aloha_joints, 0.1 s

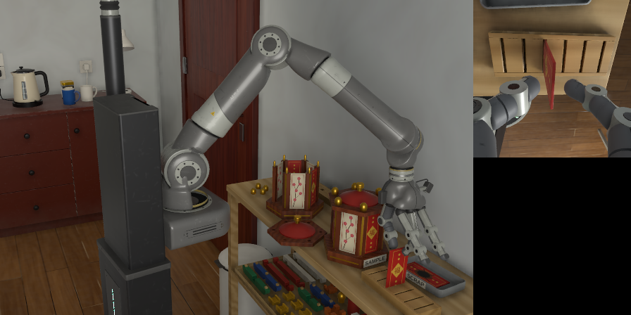R joints 17 33 -34 99 1 58 26, 466 -407 145, -1 -11 -99, -13 -99 11, 26, tips 0 -26 176, 30 121 160, 0 24 178, -30 125 157. Torso joints 746. Base. Camera -559 -1283 826, 49 81 -33, 85 -52 0
[0.293, 0.576, -0.592, 1.731, 0.023, 1.013, 0.448, 0.17, 0.000, -0.026, 0.176, 0.030, 0.121, 0.160, 0.000, 0.024, 0.178, -0.030, 0.125, 0.157, 0.746, 0.000, 0.000, 0.000]

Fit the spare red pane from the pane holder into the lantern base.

[0.299, 0.593, -0.583, 1.743, 0.048, 0.975, 0.451, 0.12, 0.000, -0.022, 0.176, 0.030, 0.126, 0.156, 0.000, 0.020, 0.178, -0.030, 0.125, 0.157, 0.746, 0.000, 0.000, 0.000]
